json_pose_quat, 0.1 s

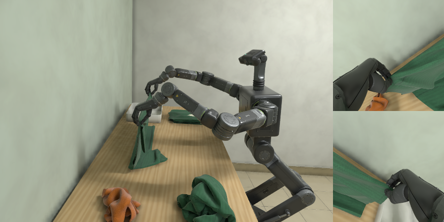R 693 -303 258, 18 0 -98, 98 0 18, 1, tips 16 45 121, 21 61 125, 4 61 124, -12 57 122, -28 58 109. L 677 306 257, 18 1 -98, -98 0 -18, 1, tips 15 -44 121, 18 -59 125, 4 -60 125, -13 -56 122, -28 -56 109. Base. Camera 515 1469 678, 3 -96 -29, -100 -5 5
{"right": {"position": [0.693, -0.303, 0.258], "rotation": [0.063, 0.704, 0.705, 0.062], "gripper": 0.001, "thumb": [0.016, 0.045, 0.121], "index": [0.021, 0.061, 0.125], "middle": [0.004, 0.061, 0.124], "ring": [-0.012, 0.057, 0.122], "little": [-0.028, 0.058, 0.109]}, "left": {"position": [0.677, 0.306, 0.257], "rotation": [0.065, -0.705, 0.703, -0.060], "gripper": 0.001, "thumb": [0.015, -0.044, 0.121], "index": [0.018, -0.059, 0.125], "middle": [0.004, -0.060, 0.125], "ring": [-0.013, -0.056, 0.122], "little": [-0.028, -0.056, 0.109]}, "base": [0.000, 0.000, 0.000]}

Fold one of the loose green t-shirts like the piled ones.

{"right": {"position": [0.669, -0.304, 0.244], "rotation": [0.062, 0.704, 0.705, 0.062], "gripper": 0.000, "thumb": [0.020, 0.073, 0.105], "index": [0.020, 0.041, 0.117], "middle": [0.005, 0.052, 0.121], "ring": [-0.012, 0.057, 0.121]}, "left": {"position": [0.653, 0.306, 0.244], "rotation": [0.064, -0.705, 0.703, -0.059], "gripper": 0.000, "thumb": [0.020, -0.072, 0.105], "index": [0.020, -0.039, 0.117], "middle": [0.005, -0.050, 0.121], "ring": [-0.013, -0.055, 0.122], "little": [-0.027, -0.057, 0.109]}}
